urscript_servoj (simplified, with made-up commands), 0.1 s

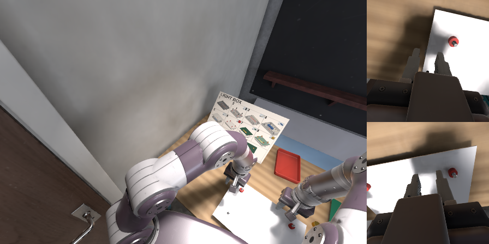R joints 26 15 33 115 -1 18 -3, 324 -321 97, 0 0 -100, -39 -92 0, 32. L joints -43 31 30 84 1 36 20, 368 -103 94, 0 -1 -100, -38 -92 1, 32. Torso joints 730. Base. Camera 19 24 790, 68 23 -70, 32 -95 0
right: servoj([0.4594, 0.2538, 0.5807, 2.0011, -0.0133, 0.3087, -0.0478])
right: rq_move(168)
left: servoj([-0.7540, 0.5352, 0.5240, 1.4590, 0.0114, 0.6204, 0.3512])
left: rq_move(169)
set_torso([0.730])
set_base([0.000, 0.000, 0.0000])

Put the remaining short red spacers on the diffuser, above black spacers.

right: servoj([0.2969, 0.3077, 0.5644, 1.9366, 0.0122, 0.3356, 0.0904])
left: servoj([-0.6662, 0.4371, 0.5923, 1.5906, 0.0057, 0.5254, 0.2674])
set_base([0.000, 0.000, -0.0001])
